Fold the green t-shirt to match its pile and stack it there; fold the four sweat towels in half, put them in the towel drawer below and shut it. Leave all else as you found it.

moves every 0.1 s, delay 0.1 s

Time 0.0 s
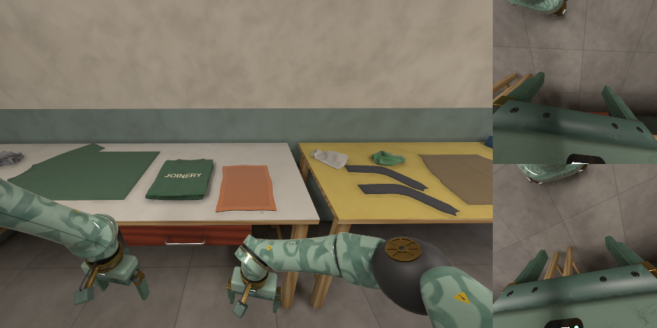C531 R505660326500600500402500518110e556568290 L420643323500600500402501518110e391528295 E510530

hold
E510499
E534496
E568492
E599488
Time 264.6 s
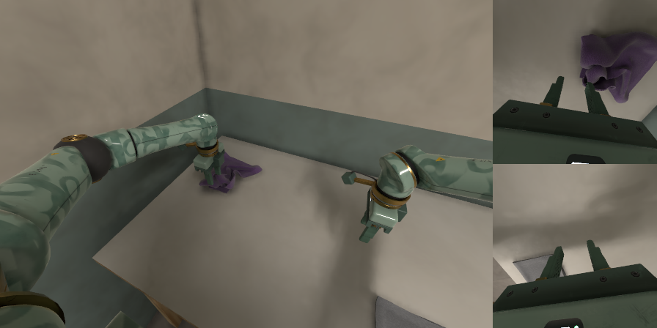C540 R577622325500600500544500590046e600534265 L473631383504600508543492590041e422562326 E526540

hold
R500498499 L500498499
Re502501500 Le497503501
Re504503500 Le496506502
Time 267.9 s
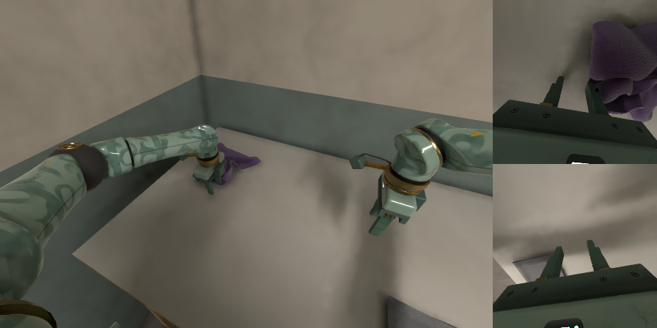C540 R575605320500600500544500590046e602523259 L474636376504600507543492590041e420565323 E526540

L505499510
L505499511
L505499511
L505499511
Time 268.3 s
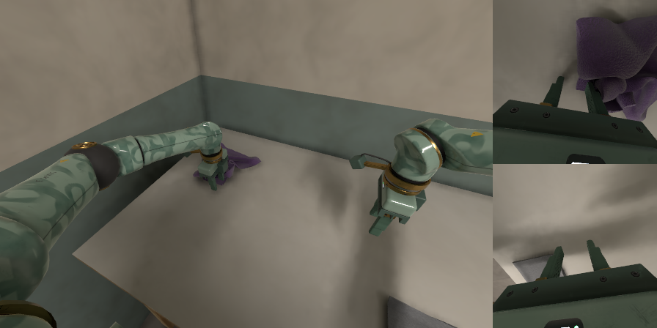C540 R575605320500600500544500590046e602523259 L477636382504600507543492590041e425566324 E526540

L504500508
L502500505
R499499499 L501499502
hold
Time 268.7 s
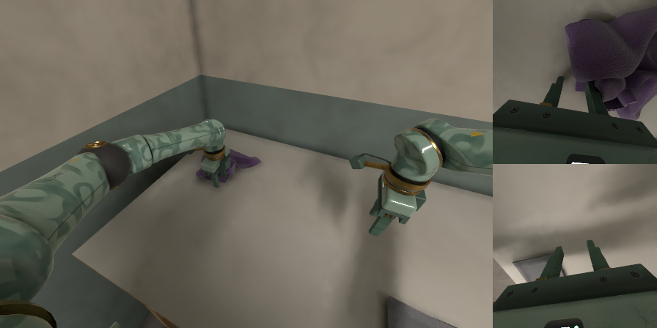C540 R575605320500600500544500590046e602523259 L478636385504600507543492590041e430566326 E526540

hold
hold
L501498502
L503496505
L505497506
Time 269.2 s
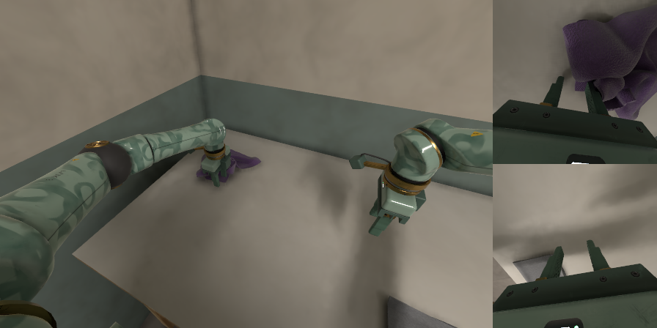C540 R574605320500600500544500590046e602523259 L478636386504600507543492590041e431566326 E526540

L505498506
L505499507
L505499508
hold
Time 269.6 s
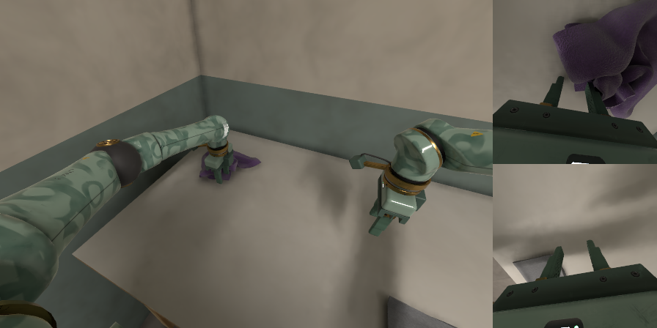C540 R574605320500600500544500590046e602523259 L481635389504600507543492590041e436566327 E526540

hold
hold
L502500499500494500500
L504500499500488500500
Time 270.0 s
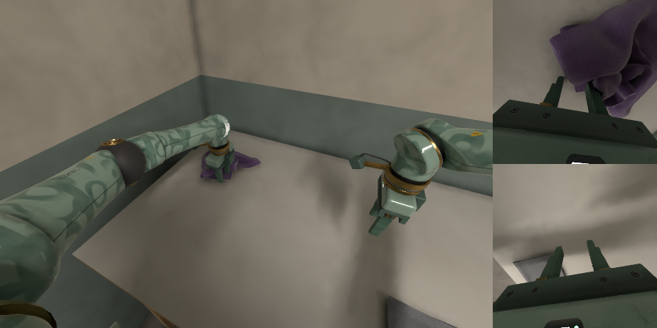C540 R574605320500600500544500590046e602523259 L481635390504600507543492590041e438565327 E526540

L504500499501487500500
L504500499501487500500
L504500499500486500500
L504500499500487500500
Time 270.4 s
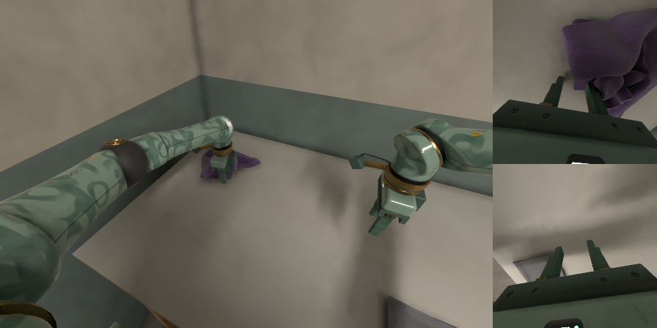C540 R574605320500600500544500590046e602523259 L483636389502600509523491597041e439566327 E526540

L502500499500492500500
hold
hold
L500504500
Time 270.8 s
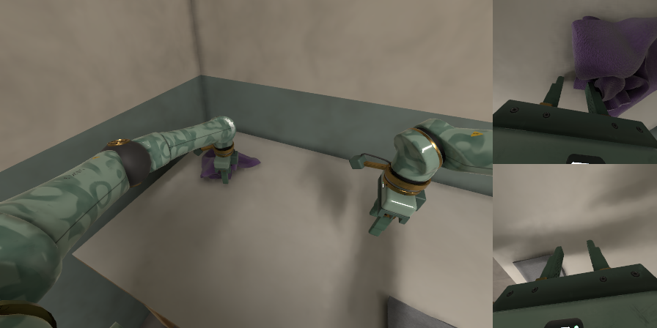C540 R574605320500600500544500590046e602523259 L484636389501600509513491599041e441566327 E526540

L500507500
L500506499
hold
hold
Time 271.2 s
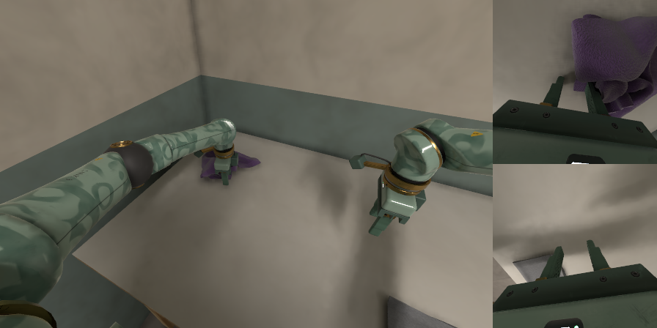C540 R574605320500600500544500590046e602523259 L484638389501600509513491599041e442566327 E526540

L500502499
L500503499
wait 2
R500500500 L500504499500500500497
hold
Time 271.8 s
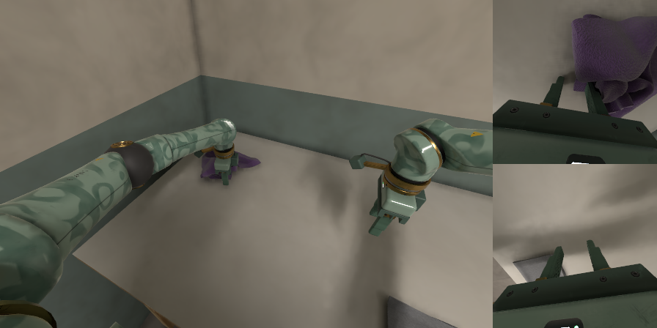C540 R574605320500600500544500590046e602523259 L484638389501600509514491599041e442567327 E526540

L500503501500500500497
hold
L500503501501500500497
hold
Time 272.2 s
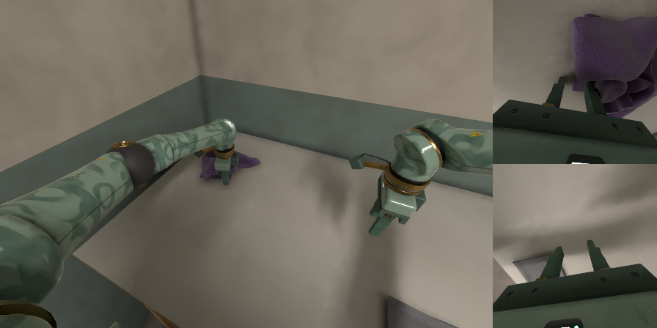C540 R575605320500600500544500590046e602523259 L484638389501600508514492599036e442567327 E526540

L499503500500500500497
hold
L499503500500500500497
hold
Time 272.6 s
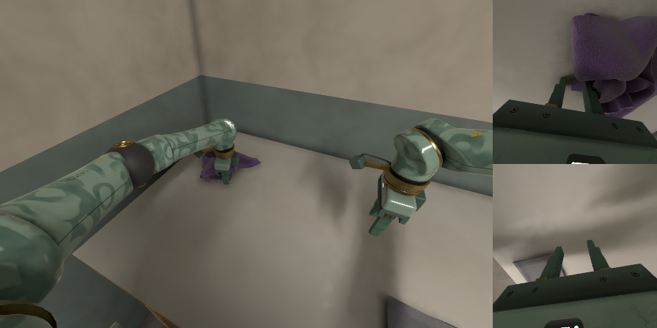C540 R574605320500600500544500590046e602523259 L484638389501600508514492599029e442567327 E526540

L499503500500500500497
hold
L499503499500500500497
hold
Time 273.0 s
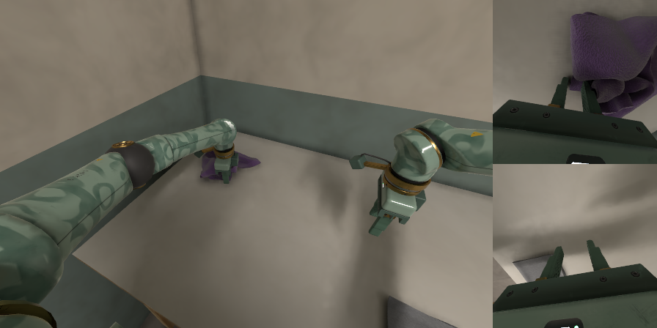C540 R575605320500600500544500590046e602523259 L484638389501600508514492599023e442567327 E526540

L499503499500500500497
hold
L499503499499500500497
hold
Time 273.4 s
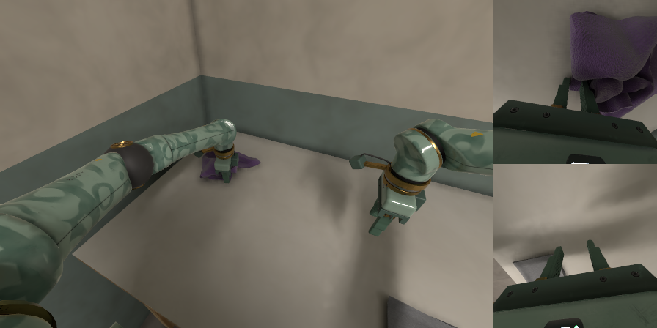C540 R575605320500600500544500590046e602523259 L484638389501600509514491599021e442567327 E526540

L499503499499500500497
hold
L499503499500500500497
hold
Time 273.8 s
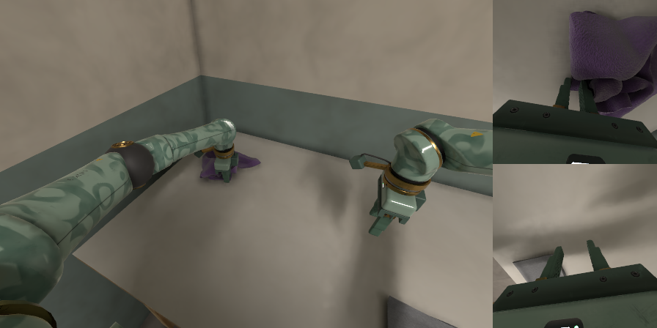C540 R575605320500600500544500590046e602523259 L484638390502600508514491599017e442567327 E526540

hold
hold
L499503499499499500492
L499503499499499500492
hold
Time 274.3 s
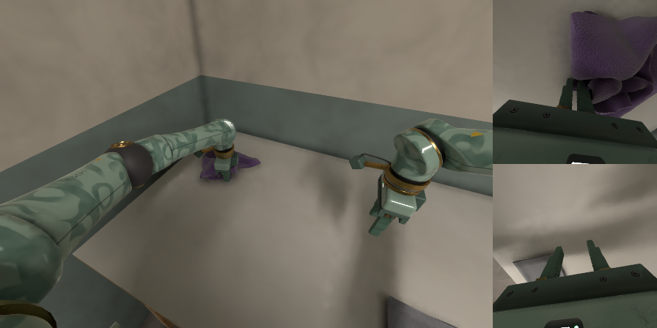C540 R575605320500600500544500590046e602523259 L484638390502600509513491599009e442567327 E526540

hold
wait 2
L499500498
L499496497
L500491496
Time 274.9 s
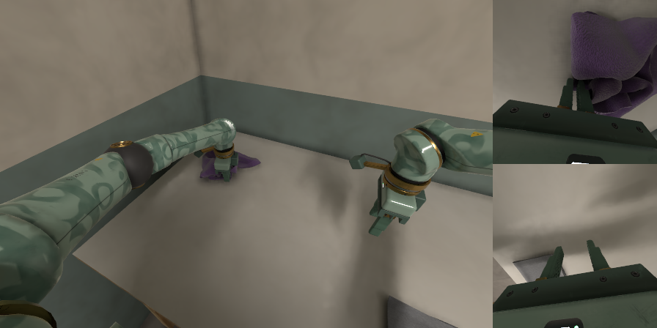C540 R574605320500600500544500590046e602523259 L484637389502600508513491599008e441566327 E526540

L501487494e491491502
L501485492500500500495
L502485490
L502486488
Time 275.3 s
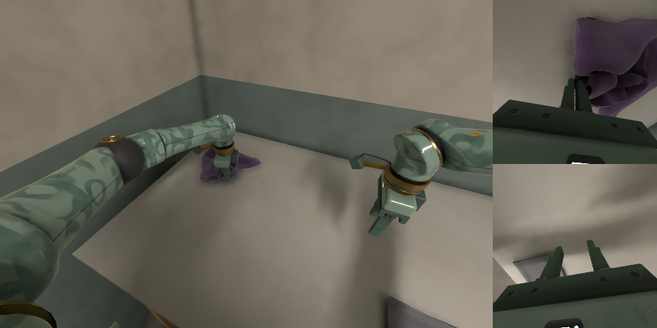C540 R575605320500600500544500590046e602523259 L484632387502600509513491599002e437564327 E526540

L503487488
L502490490
L501494492
L501497495
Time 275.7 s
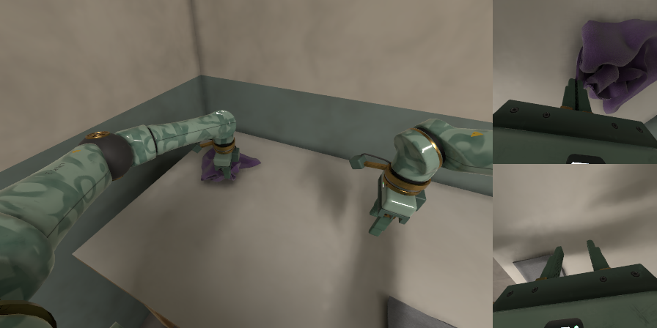C540 R575605320500600500544500590046e602523259 L485627382502600509513491599002e432561327 E526540

hold
hold
hold
R500497499 L500497500
R500489499e501496497 L500489500e502498496
